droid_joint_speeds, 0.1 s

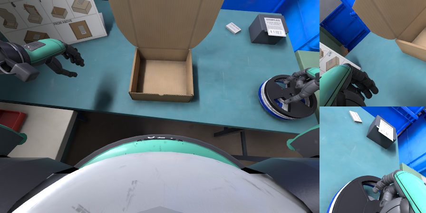R joints 26 130 -63 134 29 -18 94, 315 -466 82, -1 1 -100, 95 -32 -1, 47, tips 15 4 125, 15 89 126, 6 43 74, -10 40 66, -22 39 59. L joints 33 117 -48 144 54 -20 47, 373 283 133, 12 -6 -99, -93 34 -14, 26, tips 15 -26 125, 21 -68 126, 4 -67 125, -13 -67 122, -27 -70 109. Torso joints 248. Base. Head 0 63. Camera 111 -1 473, 34 0 -94, 0 -100 0

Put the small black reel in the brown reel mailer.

[0.08, -0.23, -0.14, -0.09, -0.16, -0.10, 0.01, 0.64, 0.000, 0.037, 0.000, 0.000, -0.039, 0.000, 0.000, 0.000, 0.000, 0.000, 0.000, 0.000, 0.000, 0.000, 0.000, 0.00, -0.02, 0.02, 0.00, 0.00, -0.03, 0.00, 0.73, 0.000, 0.000, 0.000, 0.000, 0.000, 0.000, 0.000, 0.000, 0.000, 0.000, 0.000, 0.000, 0.000, 0.000, 0.000, 0.000, 0.000, 0.000, 0.00, 0.00, 0.00]
